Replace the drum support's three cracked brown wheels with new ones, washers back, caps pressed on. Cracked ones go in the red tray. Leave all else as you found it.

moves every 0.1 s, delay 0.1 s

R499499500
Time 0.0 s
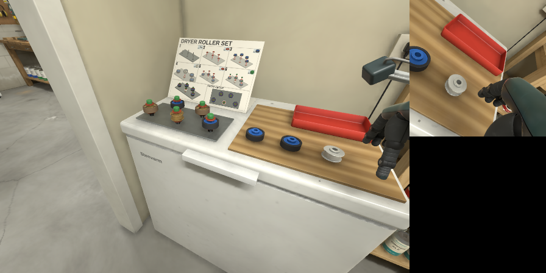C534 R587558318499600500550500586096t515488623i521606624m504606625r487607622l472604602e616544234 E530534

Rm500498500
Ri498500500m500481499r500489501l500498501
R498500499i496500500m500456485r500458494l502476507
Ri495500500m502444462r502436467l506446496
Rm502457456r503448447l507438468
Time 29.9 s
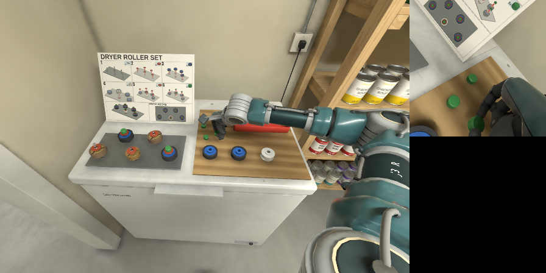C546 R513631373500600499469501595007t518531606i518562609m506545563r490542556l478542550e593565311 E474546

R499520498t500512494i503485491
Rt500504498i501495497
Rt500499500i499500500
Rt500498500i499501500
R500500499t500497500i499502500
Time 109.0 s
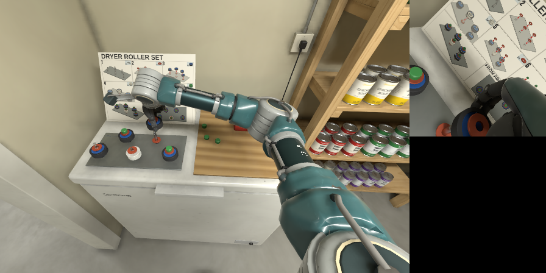C546 R451609372501600500468501595052t515509624i524576626m506577625r490542556l478542551e540573332 E474546

Re496502500
hold
hold
R499506499
R499512500
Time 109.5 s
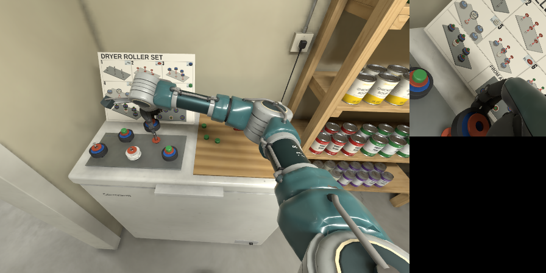C546 R450611372500600500469500595052t515509624i524576626m506577625r490542556l478542551e539574332 E474546

R500515500
R500514499
R500511498
R500507498
R500504499
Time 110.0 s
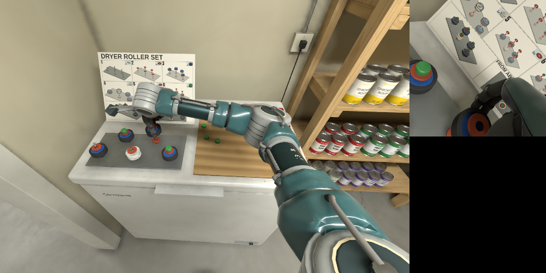C546 R450618372500600500468500595052t515509624i524576626m506577625r490542556l478542551e540577331 E474546

hold
hold
hold
R499505498
R499512498
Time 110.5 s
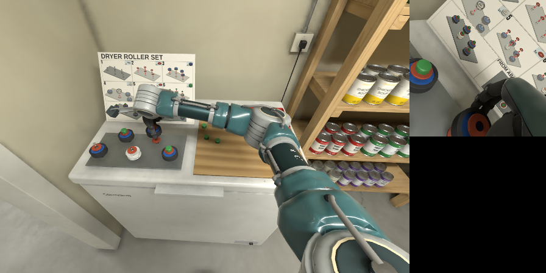C546 R450619372500600500468500595052t515509624i524576626m506577625r490542556l478542551e540578331 E474546

R500516499
R500514499
R500511498
R499507498t500514499i499493499m500494499r500501500
R499503499t500505500i500498500m500498500
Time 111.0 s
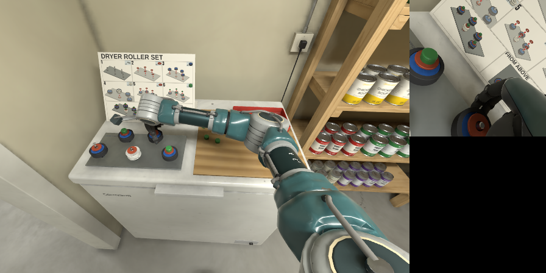C546 R450626372500600500468500595052t515509624i524576626m506577625r490542556l478542551e540581330 E474546

Rt500499500i500501500m500501500r500499500
Rt500499500i500501500m500501500r500499500
Rt500498500i500502500m500502500
Rt500498500i500502500m500502500
Rt500495500i500507500m500507500r500500501l500499501
Rt500493500i500511500m500510500r500498503
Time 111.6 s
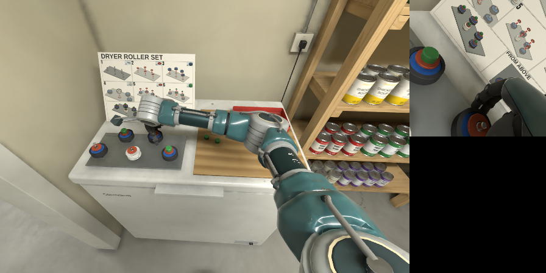C546 R450627372500600500468500595060t515505624i524580626m506581625r490541556l478542551e540582330 E474546

Rt500496500m500509500r500499506l501498505
Rt500501500r500499504l500499504
Rr500500503l501499506
Rr500500502l500499504
Rr500500502l501499503
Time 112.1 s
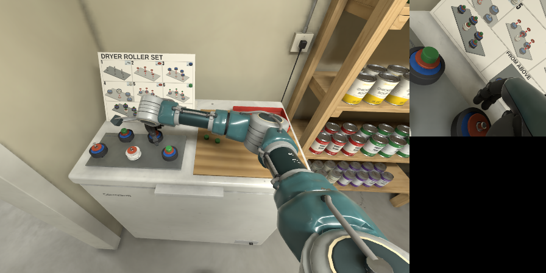C546 R450627372500600500468500595071t515504624i524589626m507590625r490540562l479539558e540582330 E474546

Rr500500502l500500502
Rr500500502
R500496499r500500502l500500501
R500484499r500500502
R502470498t500503500i499499500m500497500
R514465498t500508500i499493500m500492500e513482504
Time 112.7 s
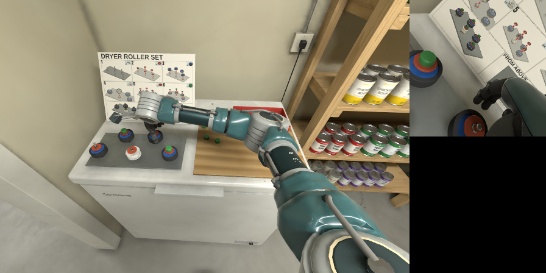C546 R450620372500600500468500595070t515504624i524589626m507589625r490540566l479539560e540579330 E474546

R529469498t500512500i500490500m500488500
R544480499t500511500i500490500m500488500
R552492499t500511500i500489500m500489500
R555499499t500508500i500495500m500495500
R555500498t500502500i500494500m500496500
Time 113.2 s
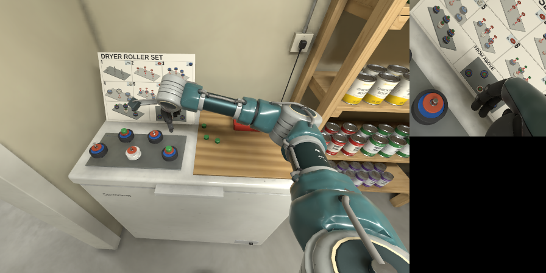C546 R472612372500600500469500595039t515520625i524575626m506573625r490540566l479539560e561575328 E474546

R554500499t500503500i500496500e551491481
R554500499t500502499i500496499m500497499
R555500499t500501500m500499500
R554504498t500501500
R548516499
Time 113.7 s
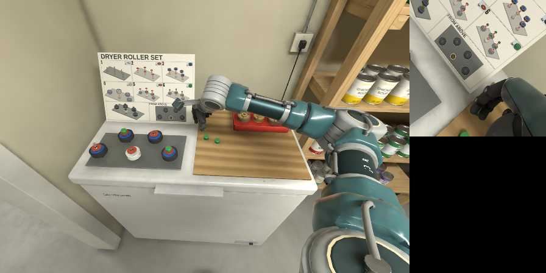C546 R501613372500600500468500595034t515522624i524570625m506571625r490540566l479539560e586570316 E474546

R539529499
R524536499
R510534499
R502522499
hold
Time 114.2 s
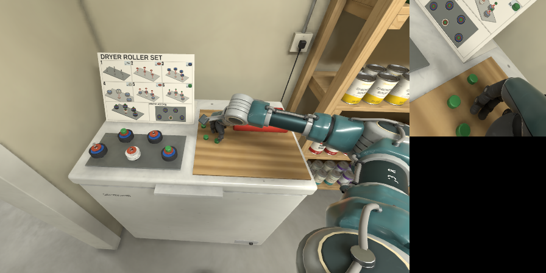C546 R513628372500600500468500595033t515523624i524570625m506571625r490540566l479539560e594571309 E474546

hold
hold
R500499499
R500500499t500503500i500499501m500497500
R500506499t500505500i500497501m500495500
R499511499i500496500m500495500
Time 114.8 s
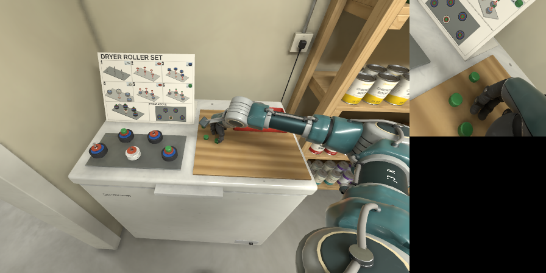C546 R513629373500600500468500595029t515525624i524570626m506568625r490540566l479539560e594571309 E474546

R499512499t500504500i500494500m500495500
R499509499t500504500i500494500m500495500
R500505499t499504500i500495500m500495500
Rt499504500i500494500m500494500
Rt500499500i500494500m500494500
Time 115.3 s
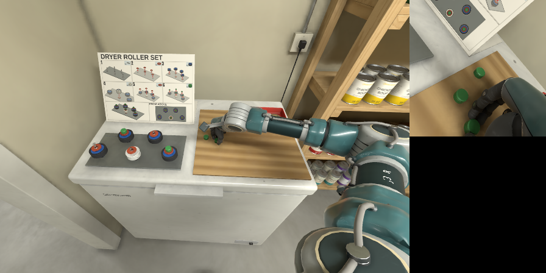C546 R513633373500600500468500595017t515530625i524562626m506562626r490540566l479539560e593573309 E474546

Rt500501499i500499499m500499499
Rt501511497i499497498m500496497r500500499l500500499
Rt502522493i499494497m499493496r500500497l501500497
Rt503526491i498490496m499489495
Rt502524491i498489496r500500497
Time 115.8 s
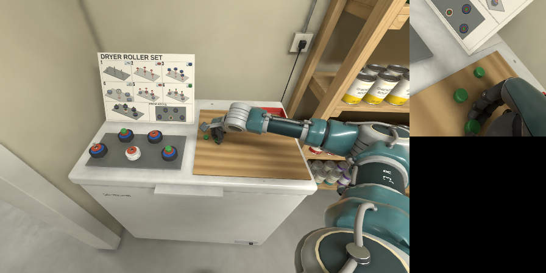C546 R513633373500600500468500595013t516532624i524560625m506560625r490540564l479539557e593573309 E474546

R499496498t502522492r500500497l501500497
R499483498
R498467498r500500497
R494453498r500500497l500500498e499486504
R488448496
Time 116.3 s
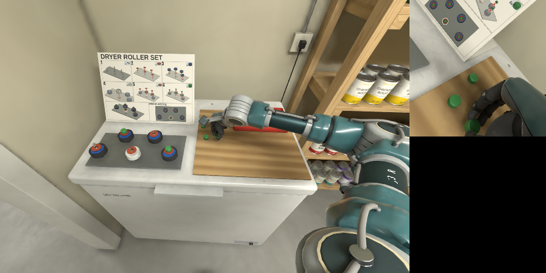C546 R512622373500600500469500595013t516532624i524560625m506560625r491540560l479539554e593569309 E474546

R475452494
R463461492t501522492r499501498l500501498
R452477492500500500500
R446491491
R443498489e456508525
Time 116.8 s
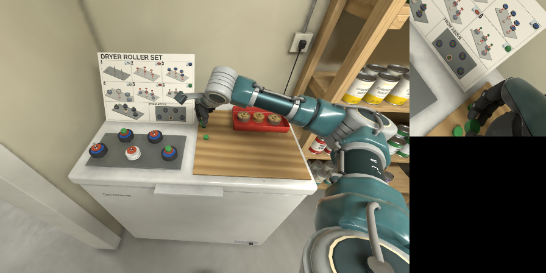C546 R492605369500600500469500595013t515532624i524560625m506560625r490540557l479540552e579570321 E474546

R443499489r500502499l500501499e453505523
R443499489
R443500489500500501500
R442499489
R443499489
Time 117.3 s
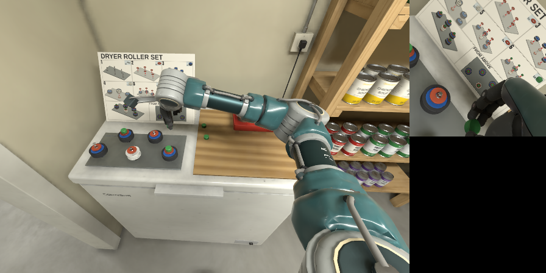C546 R462605364499600500469500595013t515532624i524560625m506560625r490542556l478541551e552573330 E474546

R443499489e447498507
R443499490
R443499490
R443500489
R443500489501500501500
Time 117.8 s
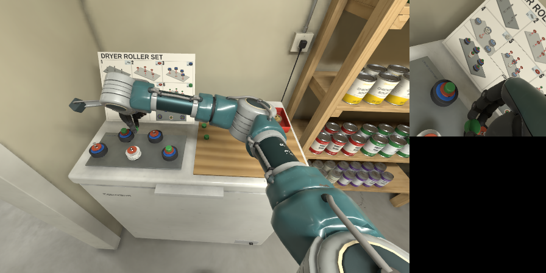C546 R433605359499600500469500595013t515532624i524560625m506560625r490542556l478541551e523572331 E474546

R443500489e447495488
R444500489e445493484
R445502490e448494480
R455510491500500501500e458497481
R469515494
